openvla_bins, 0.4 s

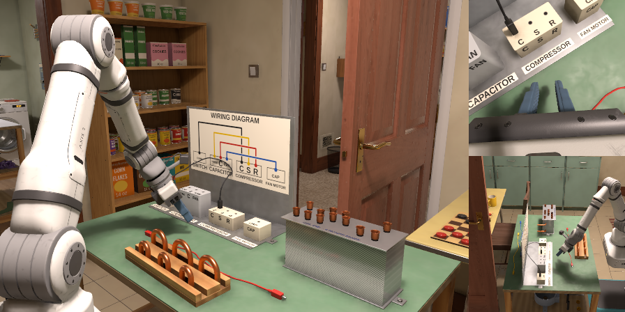R -135 169 1139, 51 79 35, 30 22 -93, 26. Base. Camera 1296, -1 -97 -23

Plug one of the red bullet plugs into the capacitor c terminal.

109 132 117 123 162 175 61 128 128 128
